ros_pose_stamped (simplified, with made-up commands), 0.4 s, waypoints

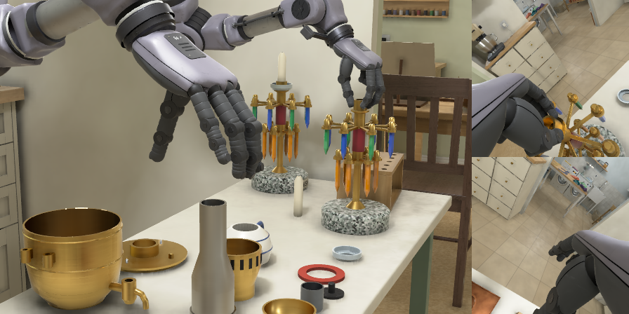R 599 -440 332, 0 0 -100, 100 0 0, 96, tips 15 -12 123, 26 105 124, 5 106 125, -16 106 122, -40 102 103. L 496 401 278, 1 0 -100, -98 17 -1, 18, tips 17 -31 124, 22 -61 124, 5 -65 126, -12 -43 56, -28 -41 50. Base. Camera 989 -1107 506, -45 86 -22, 88 47 1
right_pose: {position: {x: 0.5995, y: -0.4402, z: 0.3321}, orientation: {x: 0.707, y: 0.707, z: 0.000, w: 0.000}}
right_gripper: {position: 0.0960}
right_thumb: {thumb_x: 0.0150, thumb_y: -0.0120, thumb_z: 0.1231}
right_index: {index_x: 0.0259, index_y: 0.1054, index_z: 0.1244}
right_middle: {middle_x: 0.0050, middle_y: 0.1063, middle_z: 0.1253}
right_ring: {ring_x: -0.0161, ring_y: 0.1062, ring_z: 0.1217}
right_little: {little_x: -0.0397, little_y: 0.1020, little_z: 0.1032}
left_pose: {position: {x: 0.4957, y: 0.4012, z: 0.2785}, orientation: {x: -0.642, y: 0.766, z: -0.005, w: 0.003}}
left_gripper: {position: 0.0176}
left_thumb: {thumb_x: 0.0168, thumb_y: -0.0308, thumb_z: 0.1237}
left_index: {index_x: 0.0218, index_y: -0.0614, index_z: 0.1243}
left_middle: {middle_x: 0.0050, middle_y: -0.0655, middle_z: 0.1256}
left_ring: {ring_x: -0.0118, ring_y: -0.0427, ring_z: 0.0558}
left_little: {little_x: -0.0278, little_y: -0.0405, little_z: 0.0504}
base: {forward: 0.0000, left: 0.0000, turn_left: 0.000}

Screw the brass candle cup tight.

right_pose: {position: {x: 0.5999, y: -0.4399, z: 0.3321}, orientation: {x: 0.707, y: 0.707, z: 0.000, w: 0.000}}
left_pose: {position: {x: 0.4975, y: 0.4057, z: 0.2786}, orientation: {x: -0.641, y: 0.767, z: -0.002, w: 0.001}}
left_gripper: {position: 0.0199}
left_thumb: {thumb_x: 0.0169, thumb_y: -0.0298, thumb_z: 0.1237}
left_index: {index_x: 0.0218, index_y: -0.0632, index_z: 0.1242}
left_middle: {middle_x: 0.0050, middle_y: -0.0664, middle_z: 0.1255}
left_ring: {ring_x: -0.0115, ring_y: -0.0419, ring_z: 0.0564}
left_little: {little_x: -0.0276, little_y: -0.0406, little_z: 0.0504}
